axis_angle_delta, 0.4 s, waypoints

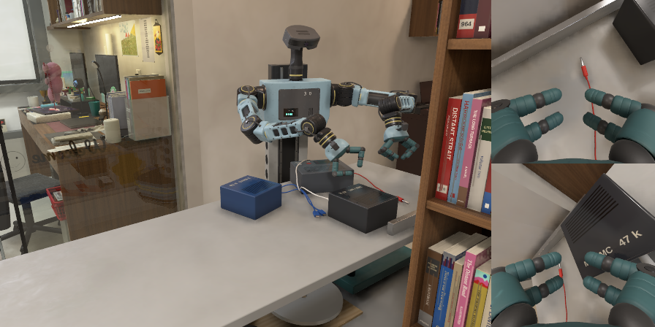R 694 41 138, 50 56 -66, -4 -74 -67, 26, tips 19 -21 109, 19 21 109, -19 21 109, -19 -21 109. L 574 262 127, 47 3 -88, -6 -100 -6, 26, tips 19 21 109, 19 -21 109, -19 -21 109, -19 21 109. Base. Camera 1838 -505 559, -94 14 -30, 15 99 -2

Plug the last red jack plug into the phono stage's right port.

right position: 0.0 0.0 0.0; gripper: 2.6; thumb: 0.0 0.0 0.0; index: 0.0 0.0 0.0; middle: 0.0 0.0 0.0; ring: 0.0 0.0 0.0
left position: 0.1 0.0 0.0; thumb: 0.0 0.1 0.0; index: 0.0 -0.1 0.0; middle: 0.0 0.0 0.0; ring: 0.0 0.1 0.0
base: 5.0 -9.6 7.5
